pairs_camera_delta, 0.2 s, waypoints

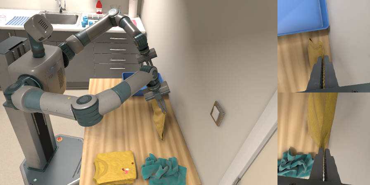R 138 93 1111, 36 71 61, 92 -36 -13, 4. L 99 -139 1411, 35 71 61, 93 -35 -12, 4. Base. Camera 1798, 8 -79 -61

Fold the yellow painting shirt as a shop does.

R: position x=-58 y=+38 z=+19 rotation rx=-0.4 ry=-2.8 rz=+3.6 grip=-1 | L: position x=-59 y=+37 z=+20 rotation rx=-0.4 ry=-2.5 rz=+3.2 grip=-1
